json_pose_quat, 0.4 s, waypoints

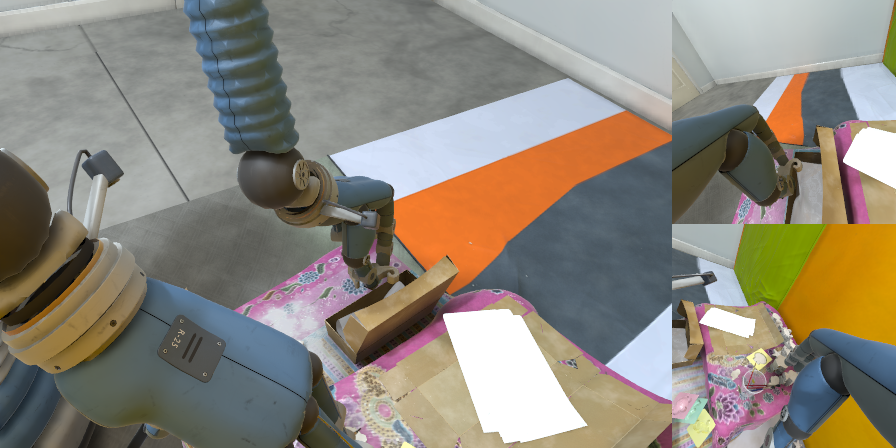R 687 -81 251, 0 0 -100, 100 0 0, 154, tips 26 -17 196, 37 167 198, 7 168 200, -22 168 194. L 754 309 100, 27 -4 -96, -20 -98 -2, 9, tips 27 -51 197, 29 -99 200, 11 -72 102, -18 -69 90. Camera 789 -278 741, -13 72 -69, 97 23 5
{"right": {"position": [0.687, -0.081, 0.251], "rotation": [0.000, -0.707, -0.707, 0.000], "gripper": 0.154, "thumb": [0.026, -0.017, 0.196], "index": [0.037, 0.167, 0.198], "middle": [0.007, 0.168, 0.200], "ring": [-0.022, 0.168, 0.194]}, "left": {"position": [0.754, 0.309, 0.100], "rotation": [0.004, 0.985, -0.101, 0.137], "gripper": 0.009, "thumb": [0.027, -0.051, 0.197], "index": [0.029, -0.099, 0.200], "middle": [0.011, -0.072, 0.102], "ring": [-0.018, -0.069, 0.090]}}

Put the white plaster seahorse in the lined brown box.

{"right": {"position": [0.687, -0.081, 0.250]}, "left": {"position": [0.780, 0.310, 0.093], "rotation": [0.005, 0.983, -0.104, 0.148], "gripper": 0.000, "thumb": [0.029, -0.063, 0.195], "index": [0.031, -0.087, 0.197]}}
